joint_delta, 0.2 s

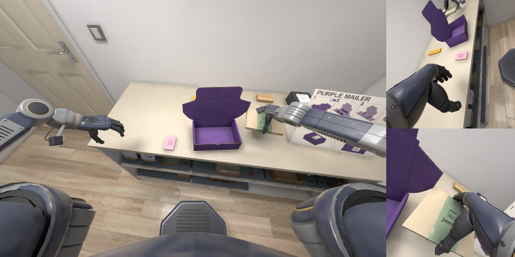R joints 70 94 -113 98 46 -41 70, 536 -367 132, 10 -2 -100, 96 -24 10, 96, tips 16 -26 117, 21 110 121, 4 109 123, -12 109 121, -29 105 102. L joints 88 89 -99 92 123 -62 -67, 411 363 164, 0 0 -100, -50 87 0, 68, tips 15 -5 124, 21 -88 125, 4 -88 125, -12 -89 122, -27 -91 109. Torso joints 601. Base. Head 0 54. Camera 106 0 653, 59 0 -81, 0 -100 0

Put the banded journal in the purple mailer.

R483457512562381448576500t496516505i500478505m500491501r501488503l500500500 L500499499499499501499499t500500500i500500500m500500500r500500500l500500500 T501 B500500500 E500499
